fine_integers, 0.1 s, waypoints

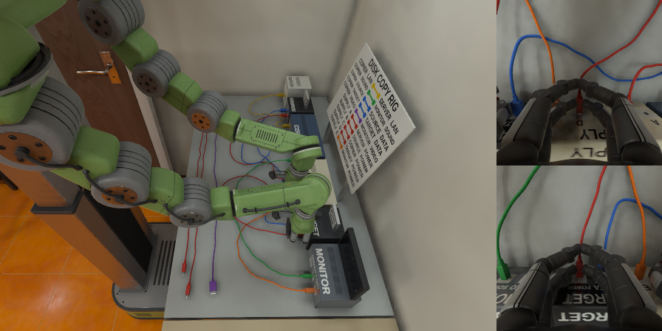R 571 -129 847, -4 0 -100, -3 100 0, 0, tips 19 -2 146, 18 7 148, -18 10 146, -18 -11 146. L 569 16 847, -5 1 -100, 2 100 1, 0, tips 19 3 144, 18 -5 146, -18 -9 145, -18 11 146. Base. Camera 398 -522 1677, 2 63 -77, 100 -1 2
57134,-12863,84712,490,-31012,-16,0,1872,-203,14621,1842,665,14780,-1842,1029,14571,-1842,-1057,14556,56894,1616,84726,-358,-30883,-106,0,1911,347,14441,1842,-522,14558,-1842,-943,14545,-1842,1132,14589,0,0,0

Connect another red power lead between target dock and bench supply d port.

58016,-12897,84952,506,-30928,-2,0,1855,3144,12054,1842,-4223,10496,-1842,-3488,11011,-1842,3458,11096,57757,1614,84779,-219,-31001,-31,0,1873,-2537,12345,1842,3795,10876,-1842,3644,10893,-1842,-3506,10922,35,-66,-1
